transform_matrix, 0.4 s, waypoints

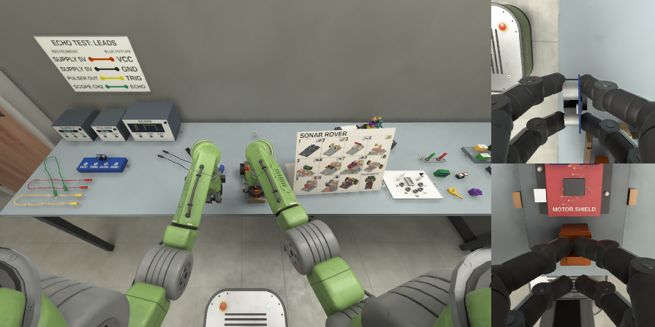R 521 -45 886, 0 0 -100, 0 -100 0, 0, tips 18 -8 147, 18 8 146, -18 9 147, -18 -8 147. L 479 120 924, 0 0 -100, 100 2 0, 8, tips 18 10 147, 18 -14 147, -18 -12 147, -18 13 146. Base. Head 0 52. Camera 107 0 1605, 62 0 -79, 0 -100 0
right matrix: 1.000 0.002 0.004 0.521 0.002 -1.000 0.003 -0.045 0.004 -0.003 -1.000 0.886; gripper: 0.000; thumb: 0.018 -0.008 0.147; index: 0.018 0.008 0.146; middle: -0.018 0.009 0.147; ring: -0.018 -0.008 0.147
left matrix: -0.018 1.000 -0.004 0.479 1.000 0.018 0.002 0.120 0.002 -0.004 -1.000 0.924; gripper: 0.008; thumb: 0.018 0.010 0.147; index: 0.018 -0.014 0.147; middle: -0.018 -0.012 0.147; ring: -0.018 0.013 0.146
base: 0.000 0.000 0.000
head: 0.000 0.902

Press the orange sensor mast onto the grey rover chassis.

right matrix: 1.000 0.003 -0.003 0.517 0.003 -1.000 0.002 -0.048 -0.003 -0.002 -1.000 0.868; thumb: 0.017 -0.006 0.147; index: 0.018 0.008 0.147; middle: -0.018 0.008 0.147; ring: -0.018 -0.009 0.146
left matrix: -0.018 1.000 -0.004 0.480 1.000 0.018 0.002 0.120 0.002 -0.004 -1.000 0.924; gripper: 0.000; thumb: 0.018 -0.003 0.140; index: 0.018 0.006 0.138; middle: -0.018 0.004 0.140; ring: -0.018 -0.002 0.140
